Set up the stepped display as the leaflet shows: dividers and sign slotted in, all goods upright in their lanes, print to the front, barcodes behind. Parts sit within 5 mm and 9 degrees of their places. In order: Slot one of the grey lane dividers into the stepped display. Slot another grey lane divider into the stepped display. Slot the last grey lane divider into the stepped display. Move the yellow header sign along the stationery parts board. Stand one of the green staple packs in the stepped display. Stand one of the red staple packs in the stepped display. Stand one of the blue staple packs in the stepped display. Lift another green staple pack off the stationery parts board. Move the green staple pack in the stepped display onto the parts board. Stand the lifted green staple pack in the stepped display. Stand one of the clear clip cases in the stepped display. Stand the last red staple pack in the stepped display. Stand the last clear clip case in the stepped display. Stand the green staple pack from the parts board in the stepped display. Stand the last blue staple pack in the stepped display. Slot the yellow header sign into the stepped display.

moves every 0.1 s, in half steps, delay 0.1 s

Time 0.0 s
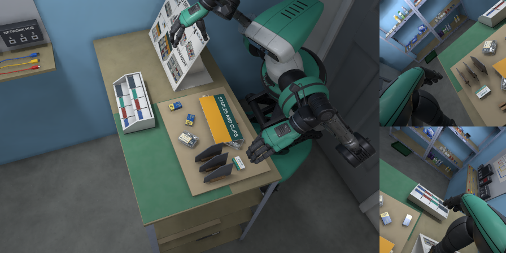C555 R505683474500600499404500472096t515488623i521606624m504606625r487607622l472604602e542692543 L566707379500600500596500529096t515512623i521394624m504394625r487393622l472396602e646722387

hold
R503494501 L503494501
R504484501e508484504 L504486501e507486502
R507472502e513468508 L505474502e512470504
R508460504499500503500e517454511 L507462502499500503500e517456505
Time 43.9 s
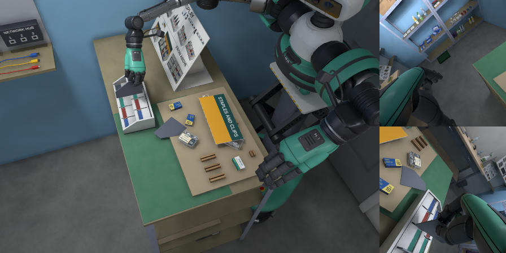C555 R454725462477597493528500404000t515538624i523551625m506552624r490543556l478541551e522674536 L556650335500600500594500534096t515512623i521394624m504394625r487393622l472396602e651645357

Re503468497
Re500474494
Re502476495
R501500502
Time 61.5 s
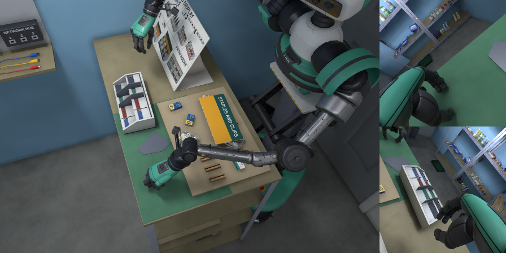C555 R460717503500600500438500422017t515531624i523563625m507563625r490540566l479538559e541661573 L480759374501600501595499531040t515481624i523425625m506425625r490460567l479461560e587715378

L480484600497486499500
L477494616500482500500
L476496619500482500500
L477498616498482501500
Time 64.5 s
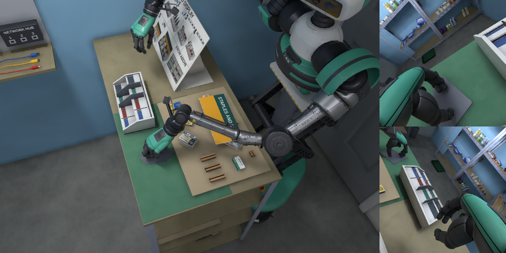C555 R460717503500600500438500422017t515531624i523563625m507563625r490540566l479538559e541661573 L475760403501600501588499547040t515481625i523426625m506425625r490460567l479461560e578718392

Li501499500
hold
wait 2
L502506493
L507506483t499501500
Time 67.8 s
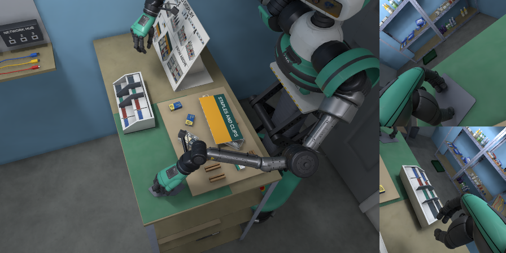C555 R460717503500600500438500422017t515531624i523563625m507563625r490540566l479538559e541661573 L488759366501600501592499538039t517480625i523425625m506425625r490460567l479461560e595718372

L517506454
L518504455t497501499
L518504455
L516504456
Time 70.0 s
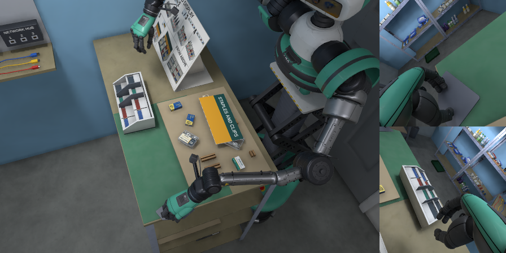C555 R460717503500600500438500422017t515531624i523563625m507563625r490540566l479538559e541661573 L496759345501600501593499536040t515481624i524426625m506426625r490460567l479461560e602715366

L502474499499500503500m500504500
L506464498500508511500t500496500i500504500m500504500
L512468498501516521500t500497500i500504500m500504500
L520480495503522533500t500497500i500504500
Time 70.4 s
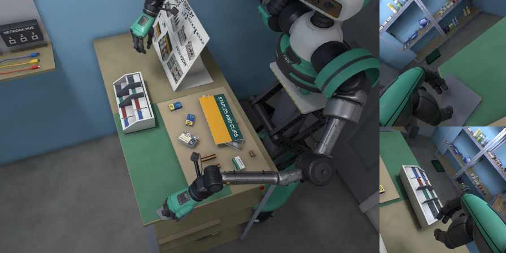C555 R460717503500600500438500422017t515531624i523563625m507563625r490540566l479538559e541661573 L497755345498600500594502535032t515477624i524430625m506430625r490460567l479461560e604715365

L523492492504528541500t499497500m500502500
L525500491503530545500t500490498i499504499m500505499r500500498l500500499
L522502490501528546500t499500500i500500501m500501500r500500499l501500500
L522502490501526544500t500497500i500502500m500502500
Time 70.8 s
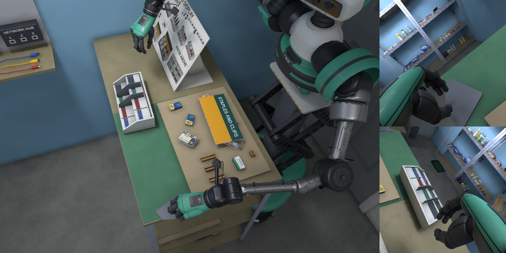C555 R460717503500600500438500422017t515531624i523563625m507563625r490540566l479538559e541661573 L500752344471596504595528516022t515472624i523434625m506434625r490460566l479461559e619717361

L521502488501524544500t500503501i501499500m500498500r500500501
L519504487499522545500m500499501
L519504487498522547500
L519504487498522549500
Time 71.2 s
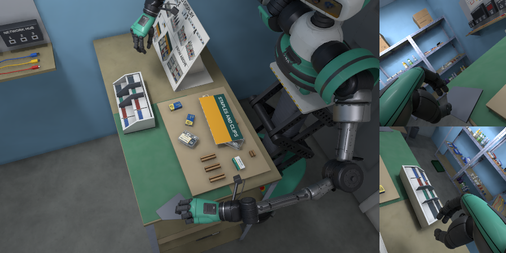C555 R460717503500600500438500422017t515531624i523563625m507563625r490540566l479538559e541661573 L503752342443582511582557499022t515471624i524435625m506434625r490460566l479461560e627723364

L517504488498522549500
L514512491498518543500
L511522494499514534500
L506534498499508522500
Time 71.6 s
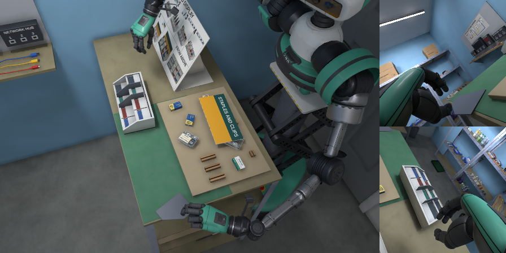C555 R460717503500600500438500422017t515531624i523563625m507563625r490540566l479538559e541661573 L507752339421558520557581488023t515472624i524434625m506434626r490460566l479461560e620733376

L502544499
L500544500
L500534500
L500520500
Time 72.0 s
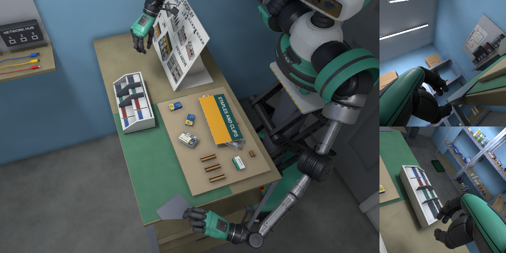C555 R460717503500600500438500422017t515531624i523563625m507563625r490540566l479538559e541661573 L507760339417550523548586486023t515472624i524434625m506434626r490460566l479461560e613732378

hold
hold
hold
L496500506
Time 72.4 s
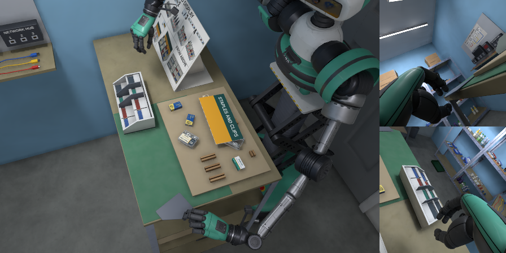C555 R460717503500600500438500422017t515531624i523563625m507563625r490540566l479538559e541661573 L507763339417551523548586486023t515472624i524434625m506434626r490460566l479461560e611732378

L491498510
L488498513
L488498513
L489500510
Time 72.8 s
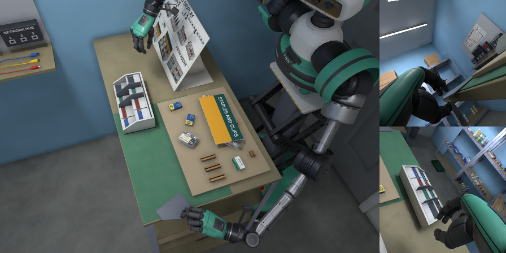C555 R460717503500600500438500422017t515531624i523563625m507563625r490540566l479538559e541661573 L505763341417551523549586486023t515472624i524434625m506434626r490460566l479461560e611732379

L491500510502502499500
hold
L498498501500500500500
hold
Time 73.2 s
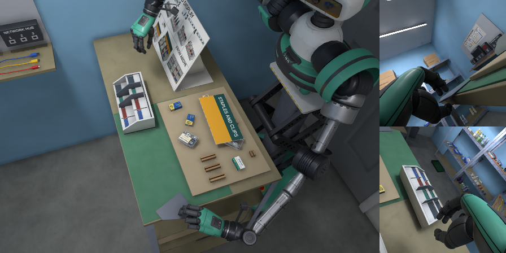C555 R460717503500600500438500422017t515531624i523563625m507563625r490540566l479538559e541661573 L504763343417551524549586486023t515472624i524434625m506434626r490460566l479461560e609732379

hold
Lt500498500i500501500m500504499
Lt500496500i500504500m500506499
Lt500496500
Lt500496500i500504500m500504500
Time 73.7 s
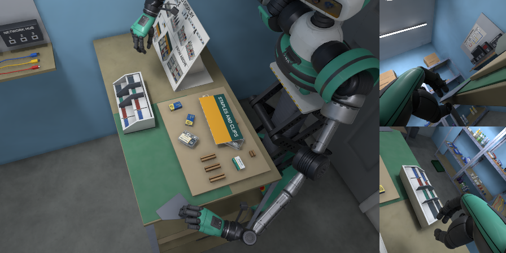C555 R460717503500600500438500422017t515531624i523563625m507563625r490540566l479538559e541661573 L504763343417551523549586486017t515470624i524436625m506439625r490460566l479461560e610732379

Lt500497500i500504500m500504500
Lt500497500i500504500m500504500
Lt500496500i500504500m500504500
Lt500496500i500504500m500504500
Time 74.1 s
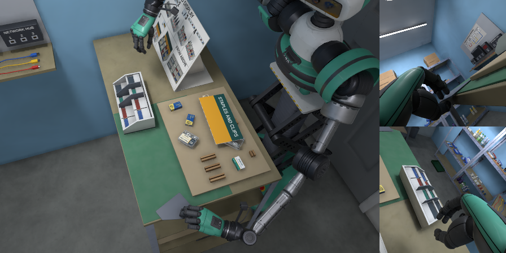C555 R460717503500600500438500422017t515531624i523563625m507563625r490540566l479538559e541661573 L504763343417551523549586486008t515466624i524441625m506443625r490460566l479461560e610732379

Lt500496500i500504500m500502500
Lt500501500i500504500m500499500
Lt500499499i499500500m500501499
Lt500494498i499502499m500504498r500500499l500500499
Lt501489497i499503498m500506498r500500497l500500498
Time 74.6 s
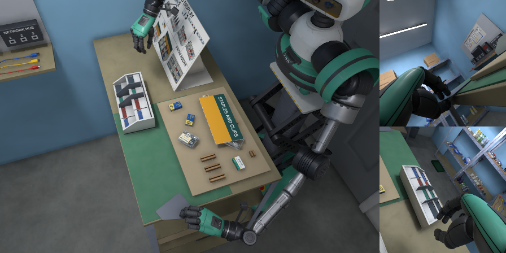C555 R460717503500600500438500422017t515531624i523563625m507563625r490540566l479538559e541661573 L504763343417551523549586486005t515465624i524444626m506444625r490460566l479461560e610732379

Lt501488496i499505498m500506497l500500497
Lm500507497r500500497
Lt501490497m499507497r500500497l501500497
Lr500500497
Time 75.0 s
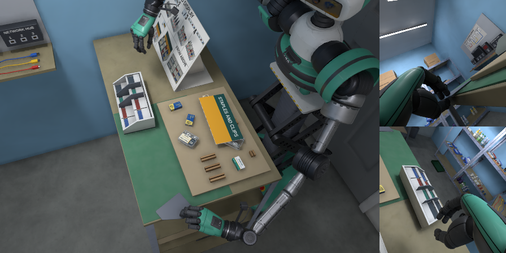C555 R460717503500600500438500422017t515531624i523563625m507563625r490540566l479538559e541661573 L504762343417550523548586486003t516462624i524445625m507444625r490460563l479461557e609732379

Lt500490497r500500497l500499498
Lr500500497l500500498
L500500500
L500490500t501490497r500499498l500499498
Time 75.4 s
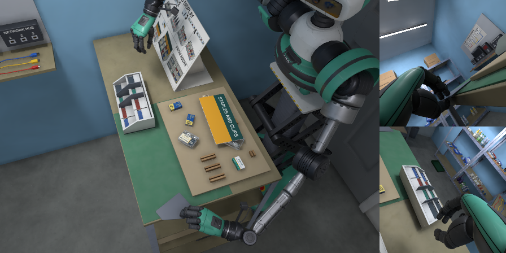C555 R460717503500600500438500422017t515531624i523563625m507563625r490540566l479538559e541661573 L504762343417550523548586486003t515462624i524445625m506444625r491460559l479460554e609732379

L498480501
L496474501
L494472502m500507497r499499499l500499499
L494470502
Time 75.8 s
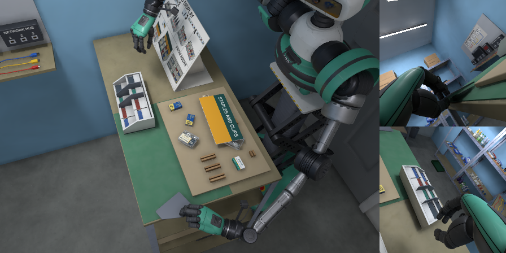C555 R460717503500600500438500422017t515531624i523563625m507563625r490540566l479538559e541661573 L503759343417551523549586486001t515461624i524445625m506445625r491459558l479459552e611733379

L493472505
L491472505r500499499e508498493
L489470506
L488464515
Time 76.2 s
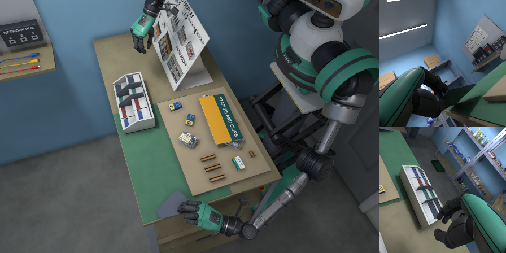C555 R460717503500600500438500422017t515531624i523563625m507563625r490540566l479538559e541661573 L501753344417551523549586485000t515460623i524445625m506446625r490458556l478458551e613733379

L487460528
L486456539
L487454541501500502500
L489458536
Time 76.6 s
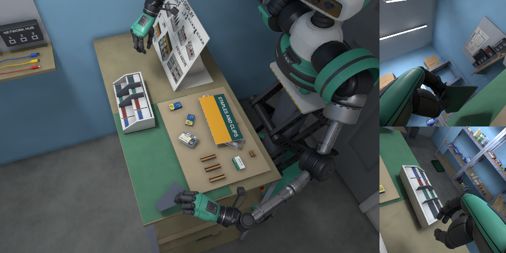C555 R460717503500600500438500422017t515531624i523563625m507563625r490540566l479538559e541661573 L498744350417551523549586485000t515460623i524445625m506446625r490458556l478458551e616734379

L493466528
L495480517
hold
hold
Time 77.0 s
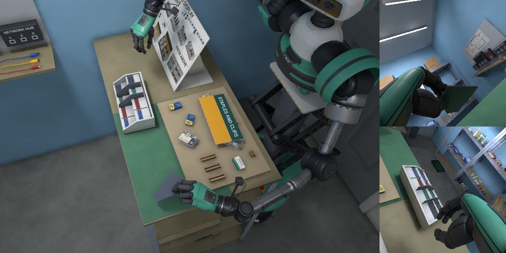C555 R460717503500600500438500422017t515531624i523563625m507563625r490540566l479538559e541661573 L497738354417551523549586485000t515460623i524445625m506446625r490458556l478458551e618735380

hold
L484482533490506495500t501489496i499507497m499508496r500499500
L470464570478514491500t501488496e497480473
L459454593469518490500e487468464
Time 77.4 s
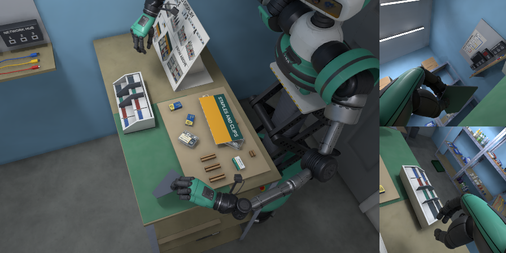C555 R460717503500600500438500422017t515531624i523563625m507563625r490540566l479538559e541661573 L493735361420555523551583477000t515460623i524446624m506447625r490457556l478458551e617734378

L455452601464520489500e472462463
L452448604464524489500
L452448604464524489500
L452452604464524489500
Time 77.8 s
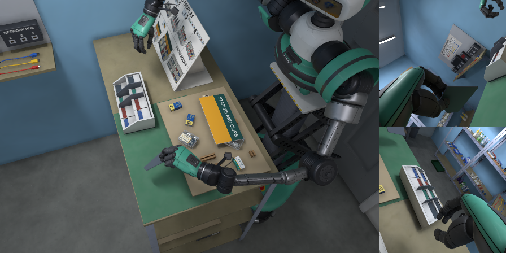C555 R460717503500600500438500422017t515531624i523563625m507563625r490540566l479538559e541661573 L485726380427566520551571452000t515460623i524446624m506447625r490457556l478458551e612727372

L453458606464524489500
L452468610462524490500
L448476612461524491500
L446484612460522489500
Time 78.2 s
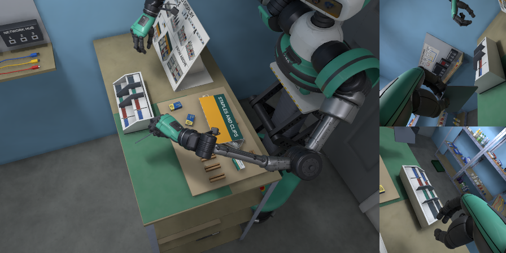C555 R460717503500600500438500422017t515531624i523563625m507563625r490540566l479538559e541661573 L474719403436576513545551427000t515460623i524446624m506447625r490457556l478458551e596718372

L446486612460522489500
L449488614462524488500
L448488612462526488500
L450492605464524489500
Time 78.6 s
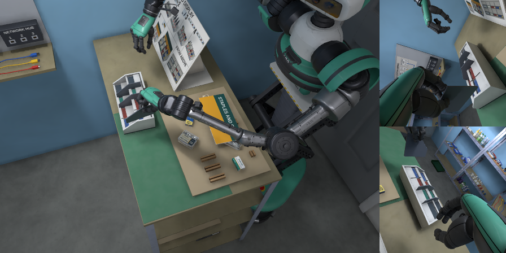C555 R460717503500600500438500422017t515531624i523563625m507563625r490540566l479538559e541661573 L462717429445584500532521408000t515460623i524446624m506447625r490457556l478458551e571702388

L455498594469522492500
L468518571478516493500e456440586
L480534545488510496500e476462557
L490538520e490486527
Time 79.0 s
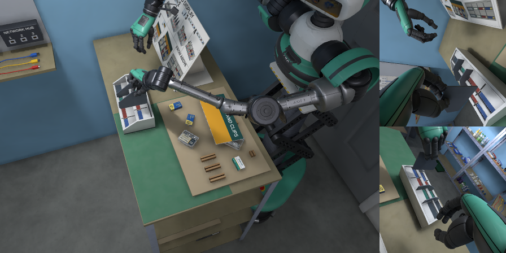C555 R460717503500600500438500422017t515531624i523563625m507563625r490540566l479538559e541661573 L455720444450586493521505402000t515460623i524446624m506447625r490457556l478458551e562691403

L494528508e497498510
L499514503
hold
hold
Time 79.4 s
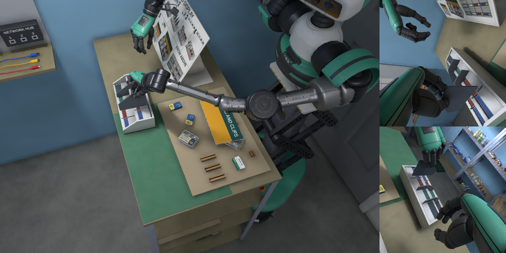C555 R460717503500600500438500422017t515531624i523563625m507563625r490540566l479538559e541661573 L454725446450586493520504402000t515460623i524446624m506447625r490457556l478458551e561689407

hold
L500506500498498501500
L498512501
L498514501499496503500e500500494
L498510501
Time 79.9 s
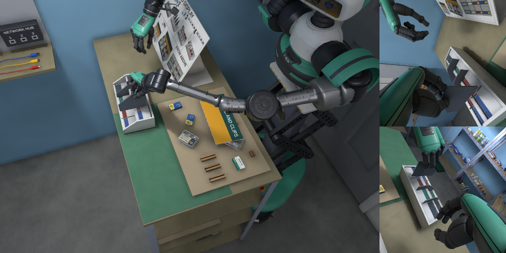C555 R460717503500600500438500422017t515531624i523563625m507563625r490540566l479538559e541661573 L454727447450586492521503402000t515460623i524446624m506447625r490457556l478458551e561689406

hold
hold
hold
L500500500
L502500499500498500500
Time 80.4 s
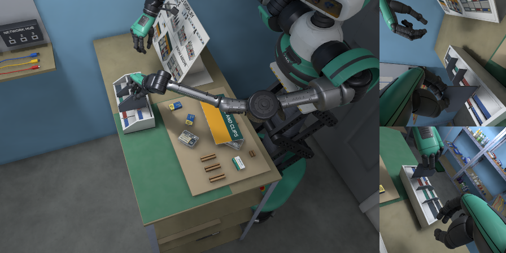C555 R460717503500600500438500422017t515531624i523563625m507563625r490540566l479538559e541661573 L453727447449585491523503403000t515460623i524446624m506447625r490457556l478458551e561689406

L502502499
L502504499t500489496e500496494
L500508500e499492496
L499510498e499496498
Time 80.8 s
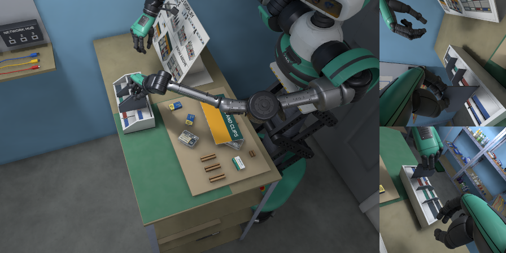C555 R460717503500600500438500422017t515531624i523563625m507563625r490540566l479538559e541661573 L454728447449586490523503403000t515460623i524446624m506447625r490457556l478458551e561689405

L500512500
L503512501
L503510501e501498496
L504510499
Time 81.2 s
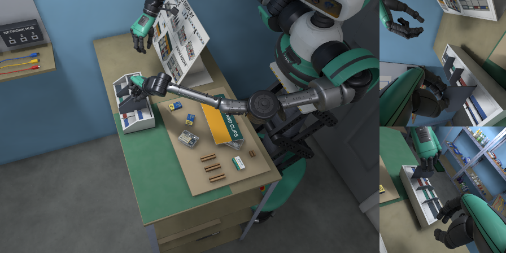C555 R460717503500600500438500422017t515531624i523563625m507563625r490540566l479538559e541661573 L453731447449585490523503403000t515460623i524446624m506447625r490457556l478458551e561689405

L502510499
L503512501
L503512501
L504512501
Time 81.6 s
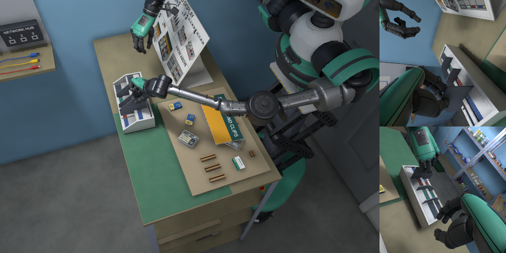C555 R460717503500600500438500422017t515531624i523563625m507563625r490540566l479538559e541661573 L454733447449585490523503403000t515460623i524446624m506447625r490457556l478458551e561690404

L502510499m500509495
L502510499
L503510501
L502510499
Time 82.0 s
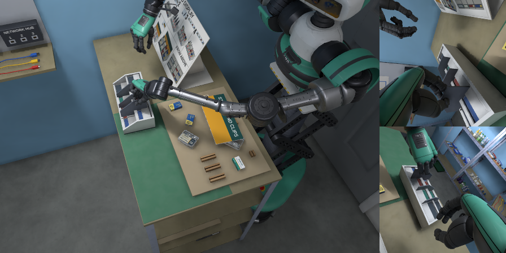C555 R460717503500600500438500422017t515531624i523563625m507563625r490540566l479538559e541661573 L454736447449585490523503403000t515460623i524446624m507447625r490457556l478458551e562691404

L500510500
L500512500
L500512500
L501510502
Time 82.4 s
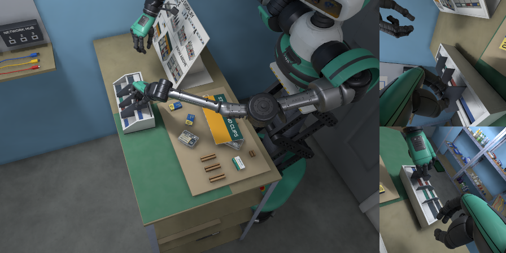C555 R460717503500600500438500422017t515531624i523563625m507563625r490540566l479538559e541661573 L454738447449585490524503403000t515460623i524446624m507447625r490457556l478458551e562692405

L501510502
L500510500
L499510498
L500510500e499494503
